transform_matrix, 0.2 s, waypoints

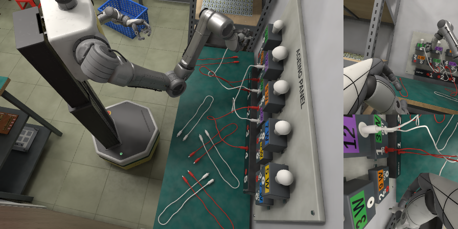R 746 -213 1137, 93 29 -22, -15 -24 -96, 1, tips 18 38 122, 19 61 124, 7 49 67, -11 47 60. L 360 187 940, 17 -84 -52, -90 8 -42, 11, tips 17 -32 122, 18 -70 124, 7 -47 80, -11 -44 71. Base. Camera 142 -787 1868, 15 42 -90, 92 -38 -2
right matrix: 0.334 -0.150 0.931 0.746 -0.925 -0.242 0.293 -0.213 0.181 -0.959 -0.219 1.137; gripper: 0.001; thumb: 0.018 0.038 0.122; index: 0.019 0.061 0.124; middle: 0.007 0.049 0.067; ring: -0.011 0.047 0.060
left matrix: -0.397 -0.902 0.171 0.360 -0.540 0.079 -0.838 0.187 0.742 -0.425 -0.519 0.940; gripper: 0.011; thumb: 0.017 -0.032 0.122; index: 0.018 -0.070 0.124; middle: 0.007 -0.047 0.080; ring: -0.011 -0.044 0.071
base: 0.000 0.000 0.000

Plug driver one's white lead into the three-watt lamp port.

right matrix: 0.295 -0.168 0.941 0.771 -0.943 -0.210 0.258 -0.230 0.154 -0.963 -0.221 1.135; gripper: 0.000; thumb: 0.019 0.048 0.118; index: 0.021 0.050 0.118; middle: 0.007 0.048 0.068
left matrix: -0.398 -0.901 0.171 0.360 -0.540 0.079 -0.838 0.187 0.741 -0.426 -0.518 0.940; thumb: 0.016 -0.032 0.122; index: 0.018 -0.070 0.123
